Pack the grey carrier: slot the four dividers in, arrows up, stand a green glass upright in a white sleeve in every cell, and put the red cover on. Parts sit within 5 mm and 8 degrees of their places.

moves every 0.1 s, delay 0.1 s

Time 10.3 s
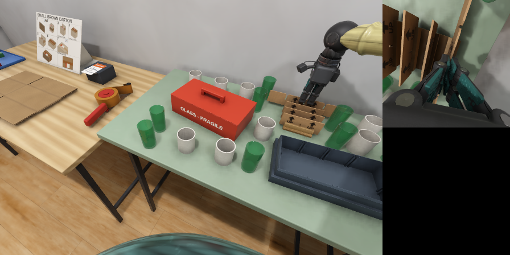C545 R617601402500600500546500589002e655524290

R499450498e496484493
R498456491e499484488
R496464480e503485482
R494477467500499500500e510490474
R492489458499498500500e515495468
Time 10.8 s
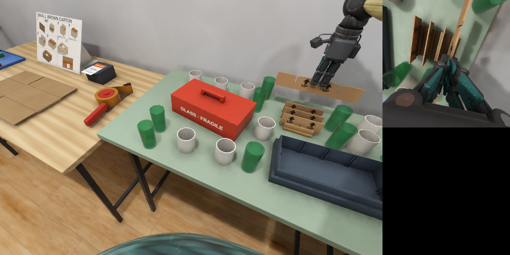C545 R615580394500600501546499589002e657516281

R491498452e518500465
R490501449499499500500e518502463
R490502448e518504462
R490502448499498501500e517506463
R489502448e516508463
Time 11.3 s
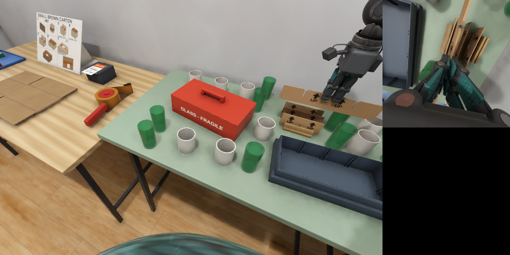C544 R610581367500600501543499590002e666518260

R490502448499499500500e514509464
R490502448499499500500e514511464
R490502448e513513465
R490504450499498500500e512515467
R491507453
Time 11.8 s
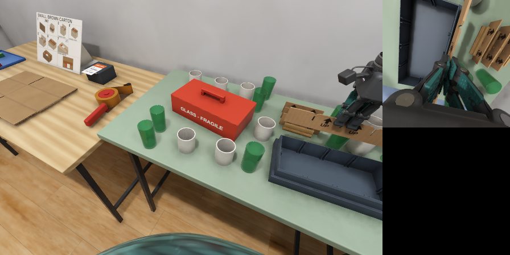C544 R604582339501600501541499591002e673524240

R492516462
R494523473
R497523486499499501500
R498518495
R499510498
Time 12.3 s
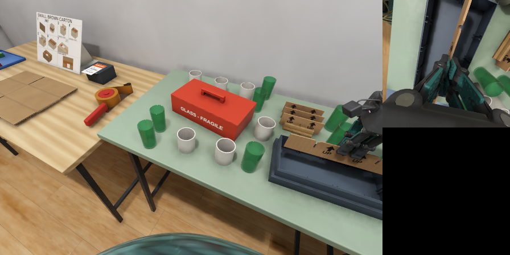C544 R602592326500600500540500592002e677531233

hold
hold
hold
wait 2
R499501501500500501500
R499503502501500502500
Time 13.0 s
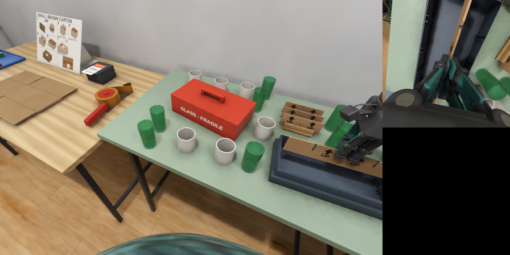C544 R602592326500600500540500592002e677532232

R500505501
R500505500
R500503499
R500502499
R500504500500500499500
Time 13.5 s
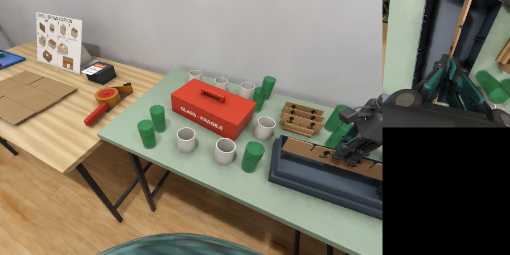C545 R602595326498600501540500592002e678533232

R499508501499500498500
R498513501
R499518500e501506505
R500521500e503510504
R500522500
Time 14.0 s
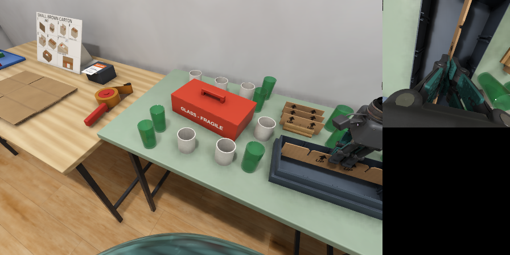C544 R602602327500600500540500592002e678535234

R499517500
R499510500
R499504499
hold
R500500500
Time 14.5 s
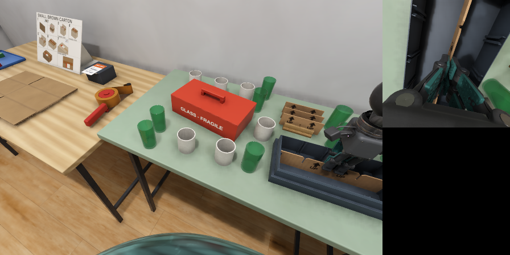C545 R602609327500600500540500592002e679537235

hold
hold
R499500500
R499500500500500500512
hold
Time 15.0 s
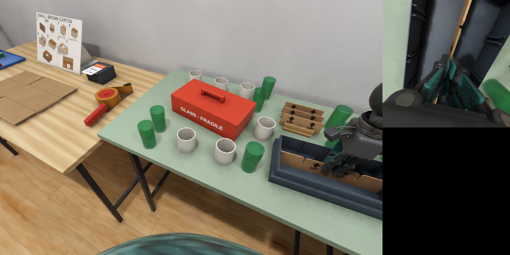C544 R602609327500600500540500592007e679536235

hold
hold
R499491500
R499475500
R500464505
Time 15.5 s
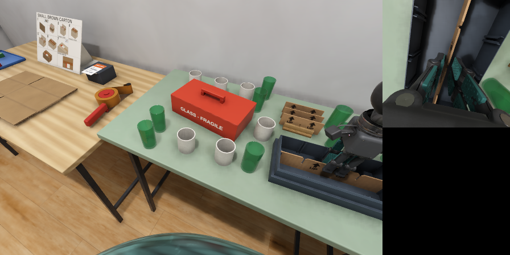C545 R602604327500600500540500592018e678535234

R499462513500501500500e493484507
R499471525e491481518
R499485537500502500500e489480528
R499496545500502499504e487481537
R499503550500502500500e485485541
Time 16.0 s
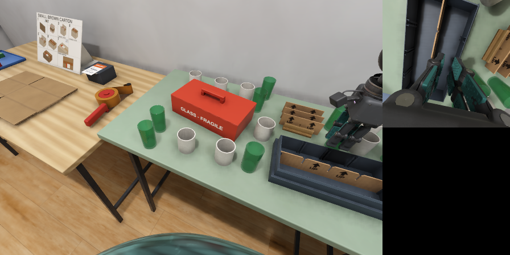C544 R602591339500600500542500591018e674527241

R500507552500502500507e484488543
R500509553501502500500e484491543
R499508550501502500500e484493540
R499507545501502500500e485496536
R499505536e488498528
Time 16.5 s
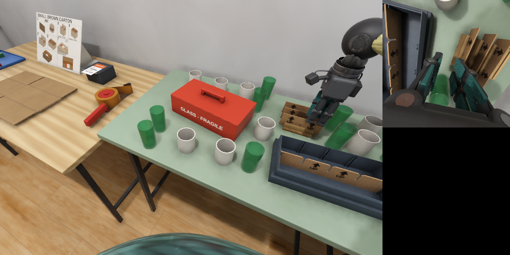C545 R602595369500600499546501589026e664520268

R500504525e492500519
R500503514
R500501505501501500500
hold
hold
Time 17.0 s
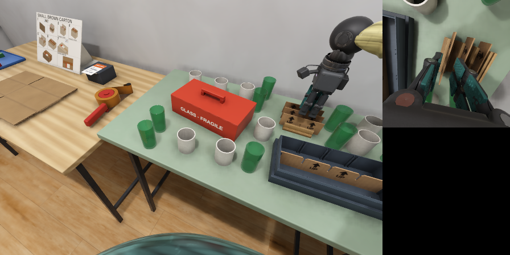C545 R602596376500600500547500589026e662520274

hold
R500512500
R500523500
R500527500
R500523500500500500474e502510505
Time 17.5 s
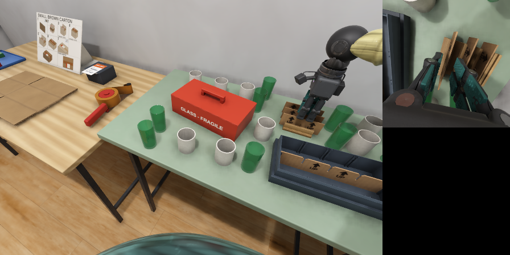C545 R602604376500600500547500588026e662522275

R499515500e502508503
R499506500e501503501
hold
hold
hold
R500484500
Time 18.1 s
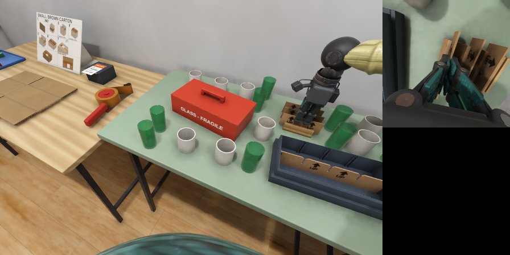C544 R602608376500600500547500588002e663524276

R500467500e498489493
R499455499500501499500e497486492
R500453497500503499500e496484491
R502460492500509500500e498485486
R504470485500515500500e501488482
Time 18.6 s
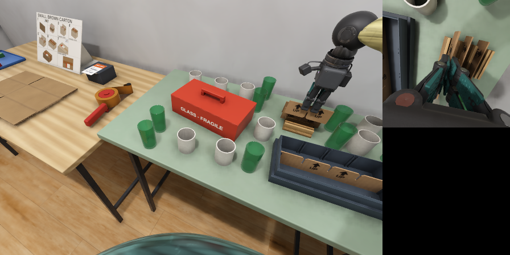C545 R603589375500600500550500587002e662516270

R505481480500517500500e504493479
R506489477499518500500
R506496475499518500500
R506499475500518500500
R506500475500517500500
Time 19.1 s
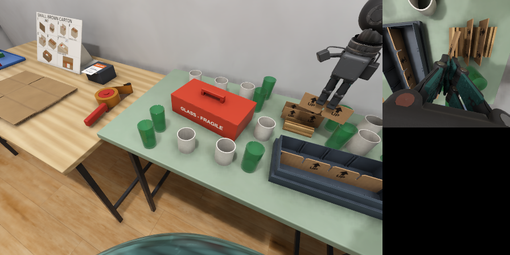C545 R606581363500600500575500566002e665514257

R506500476499517500500e509504478
R506500476499518500500e509506478
R506500476499518500500
R506500475500518500500
R506500475500518500500
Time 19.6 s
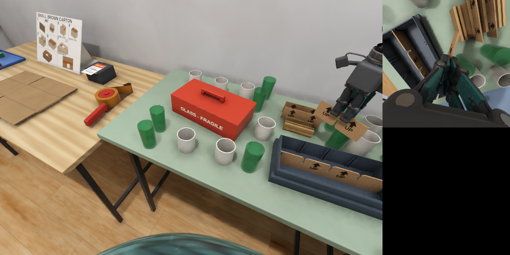C545 R609581350500600500593500537002e669516244

R506500475499517500500
R506500475499517500500
R506500476500518500500e508512477
R506500476500518500500
R507500476499517500500
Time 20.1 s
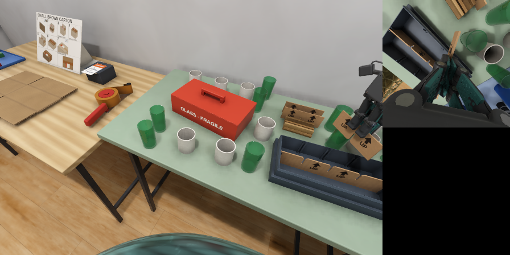C544 R613582336500600501600500503002e673522231

R506501476499517500500
R506505476499518500500
R506509477500518499500e510526481
R505515481500516500500e511533487
R504520486499513500500e509527490
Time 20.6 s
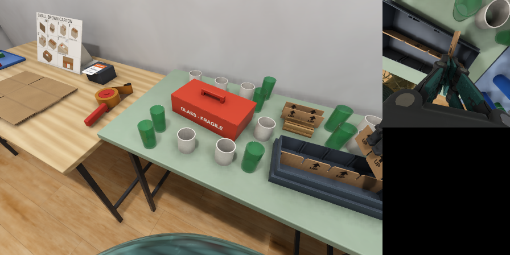C544 R616585323500600501596500470002e678534219

R501519492499508500500e505516495
R499514496500504500500
R499507499
hold
hold
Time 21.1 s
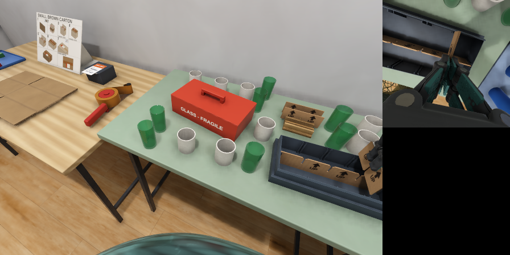C544 R617593320500600500592500460002e680539217

hold
R500502499502500498500
R500505498505500497500
R499505498
R499504499
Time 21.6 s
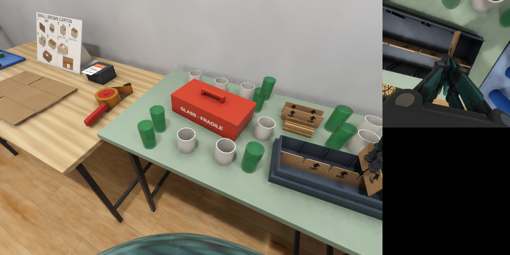C544 R617594320502600505592500460002e680542216

R499503500
R499503499
R499504500498500501500
R500508501496500502500
R500514502
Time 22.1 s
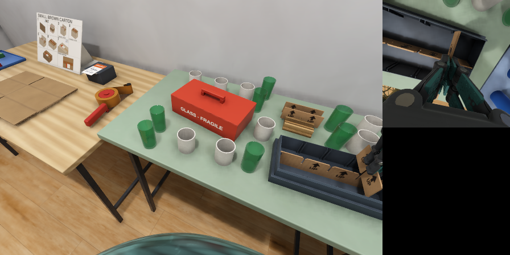C545 R617597320501600502592500460002e680542217

R500519501498500501500
R500521501
R500521501
R499516500
R499510499
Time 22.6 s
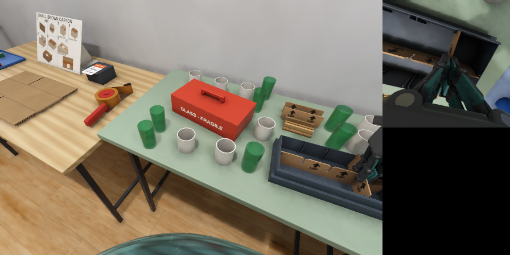C545 R617608320500600500592500460002e681543218

hold
R500501500
hold
R499500500
R499500500500500500512
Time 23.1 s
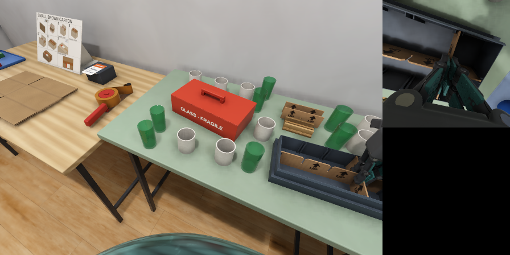C544 R617609320500600500592500460002e681544218

hold
hold
hold
R499497500
R499483500
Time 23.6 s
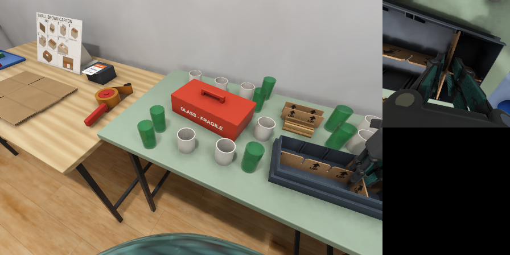C545 R617609320500600500592500460018e681544218

R499469501500499500500e498492498
R498463507500493499500e496484505
R497467514500487499500e494478513
R496476521500484500500e492475519
R496486525499483500500e493477523
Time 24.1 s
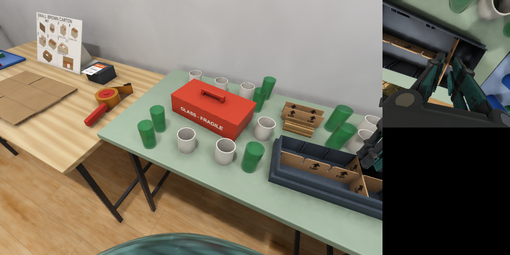C544 R616592325500600500597500476018e678534222

R495494527500482500500
R494499528500482500500
R495500528500482500500
R495500528500482500503
R495501528501482500500
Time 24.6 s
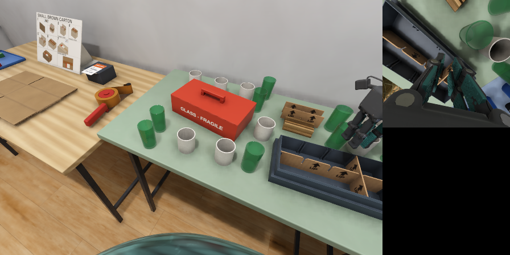C545 R614591341501600499600500510020e674525238

R495501528501482500500e494494525
R495500527501483500500e494496525
R495501528500483500500e493495525
R495500528500482500500
R494501528501482500504
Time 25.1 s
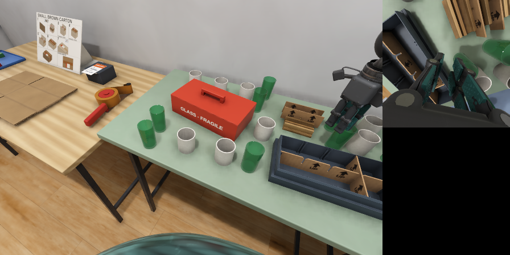C545 R612591356500600499590500543021e670521252

R495500527501482500500
R495501527500482500505
R495503528501482500500e493501525
R495505528501483500500e494504524
R496506527501483500500e492504525
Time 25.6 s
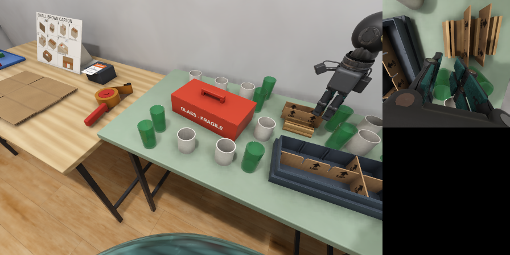C545 R609593371500600500571500570026e665520266

R495506527500483500500e491503524
R495505524500484500500e492503522
R495505521501486500500
R497504516501490500500
R498503511501493500500
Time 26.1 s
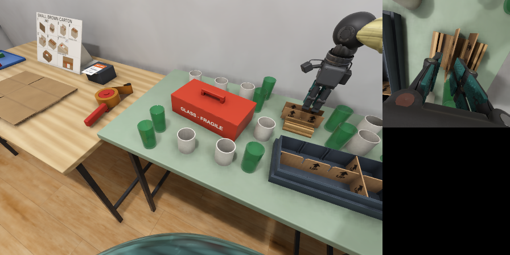C545 R607596384500600499549500587026e661522278

R498501506
hold
R500500499500500500500
R500500499
R500501500
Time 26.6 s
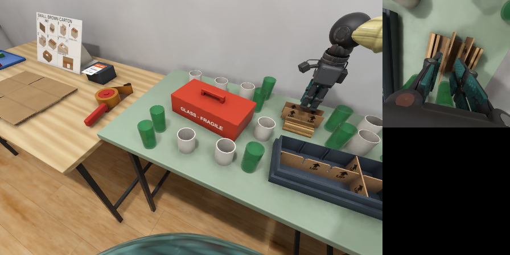C545 R607596385500600500546500589026e660522279

R500511500
R500522500
R500526500e503512505
R500524500500500500474
R499515500
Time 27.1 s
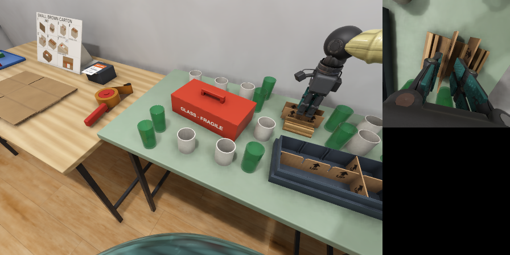C545 R607607385500600500546500589026e661526281

R499506500
hold
hold
hold
hold
R500483500
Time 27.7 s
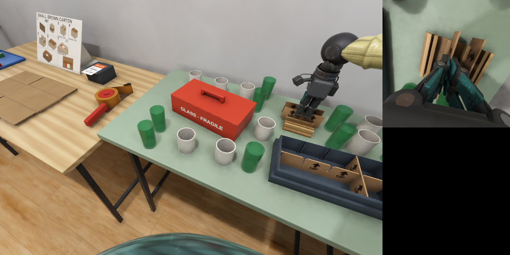C545 R607608385500600500546500589002e662526281

R500466499500502500500e498488493
R498454496500508500500e497484490
R498454492500514499500e496481488
R498462486500517500500e498482485
R498473480499518500500e502487482
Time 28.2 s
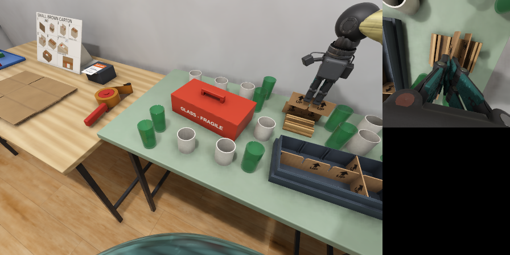C545 R607589383501600500559499581002e660519276

R497484476499518500500
R497493474500517500500
R497497473500518500500
R497498472499518500500
R497499473499518500500e507500480
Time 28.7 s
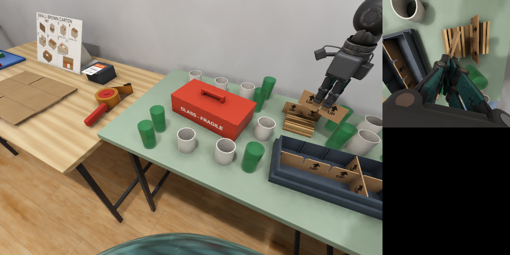C544 R605583368500600500584499554002e663514263

R497500473499518500500
R497500473500518500500
R497498473500518500500
R497498472499518500500
R497499473499517500500e507503479
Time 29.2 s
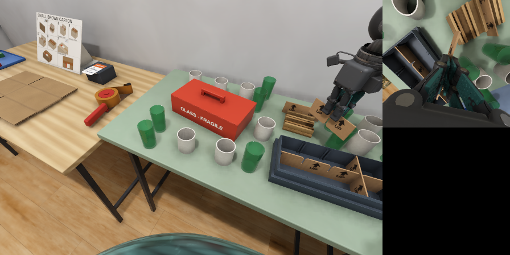C544 R604582352501600500598499522002e666513250

R497500473500517500500
R497499473500518500500
R497499473499518501500
R497500473499518500500
R497504474499518500500e506506480
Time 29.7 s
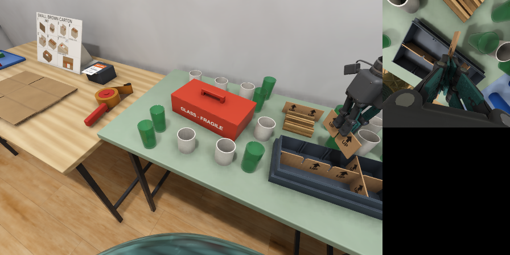C545 R602582337500600500599500488002e669515238

R497508474500518500500e507510482
R498515478500516500500e507511485
R498519484499513500500e506509490
R498519491499509500500
R499516496500505500500
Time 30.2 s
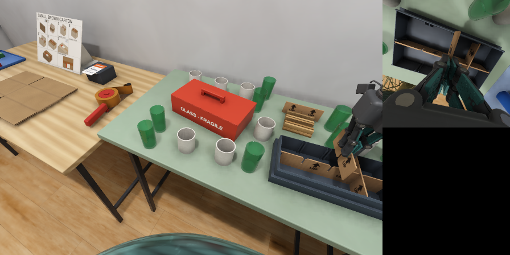C545 R601590327500600500592500461002e672520232

R500509498
hold
hold
R499499501
hold
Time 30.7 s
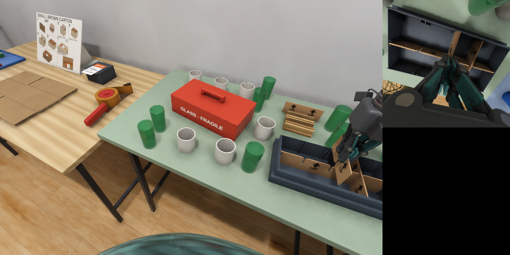C545 R601593327500600500592500460002e673521231

hold
R499502500502500499500
R499503499505500498500
R499504499
R499505499
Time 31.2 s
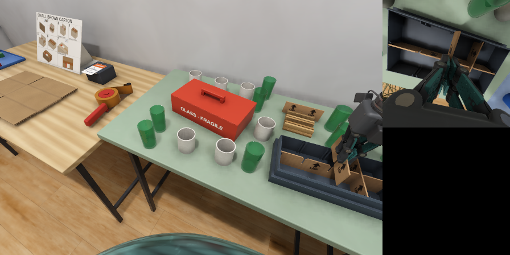C544 R601594327502600505592500460002e673522230

R499504500
R499503499
R499504500498500501500
R500507502496500501500
R500514502497500501500
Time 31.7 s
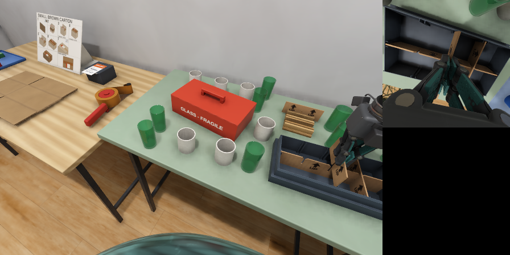C544 R601597327501600501592500460002e673521232

R500519501498500501500
R500521500e504509506
R500521500
R500517500
R499510500
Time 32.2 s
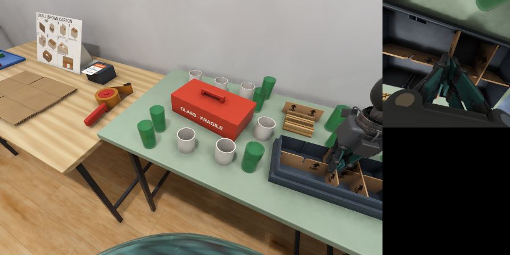C545 R601608327500600499592500460002e674525235

R499505500
hold
hold
hold
hold
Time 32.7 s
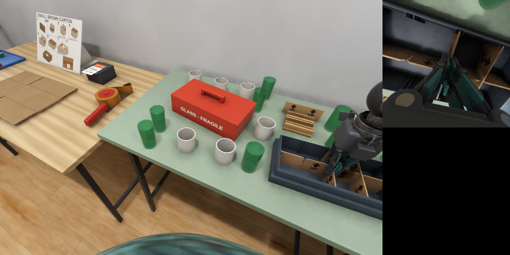C544 R601609327500600500592500460002e674525235

R500500500500500500512
hold
hold
hold
R499496500
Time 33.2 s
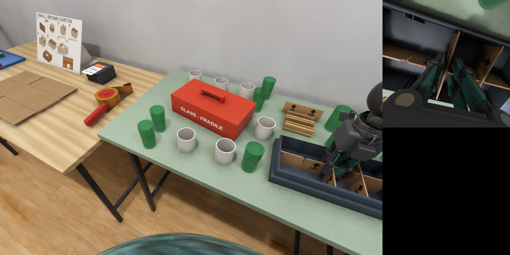C545 R601609327500600500592500460018e674525235

R499482500
R499468502500499500500
R500462508500493500500e496490498
R501466515500487500500e495490505
R503477522500483500500e494490513
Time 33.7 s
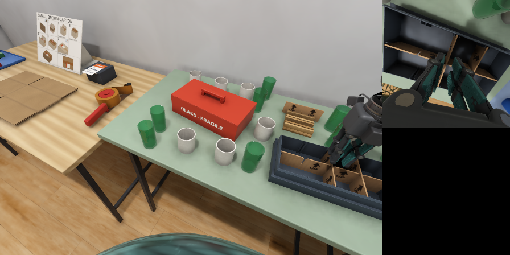C544 R602594330500600500595500469018e672521234

R504487526500482499500e493491519
R504495528500482499500e493493522
R503499529500482500500e494496523
R504501529500482500500
R504502528500482500503
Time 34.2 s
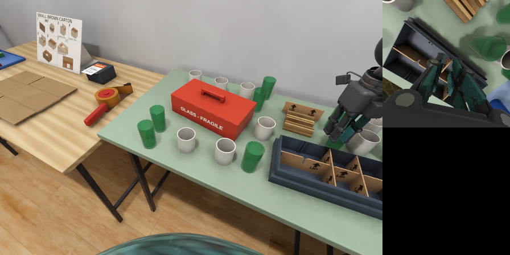C544 R604591346500600499600500504018e669517246

R503501528500482500500
R503501528501482500500
R504501529501483500500e496503521
R504501529501483500500e496504522
R504502529501482500500e495503522
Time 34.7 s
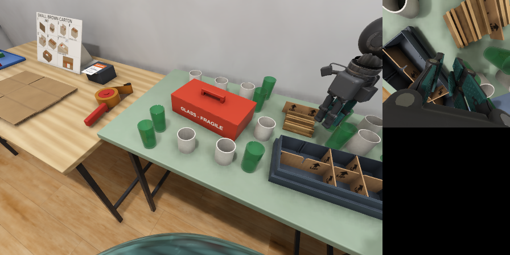C545 R606591361500600499593500537021e666517258

R504503528500482500504e494502522
R504503528500482500500e494503522
R504504528501482500505e493504522
R504504528501483500500e494505521
R503504528501483499500e493506522
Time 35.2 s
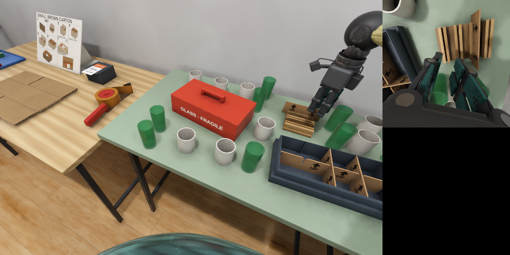C545 R609593377500600499575501566026e663519271

R503504529501482499500
R504504528501482500500
R503503525501484500500
R503504521500487500500
R502502517500490500500
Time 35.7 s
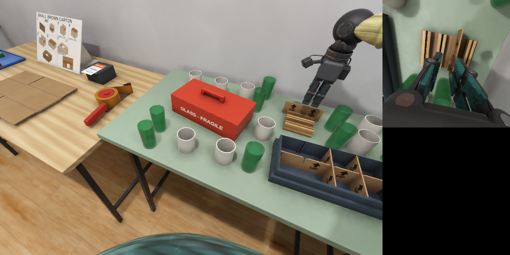C544 R611595390500600499553500585026e659521280

R501502511501494500500e498505508
R500500505e500504504
hold
hold
R499502500
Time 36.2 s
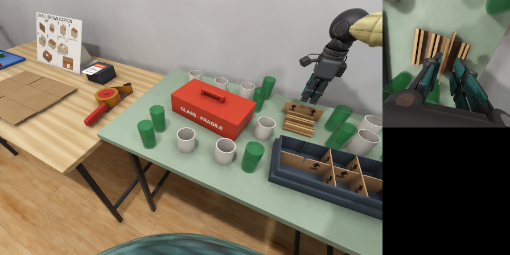C545 R612596394500600500547500588026e658523284

R500512500
R500522500500499500500
R499526500
R499524500500500500474e503510504
R500515500e502508503
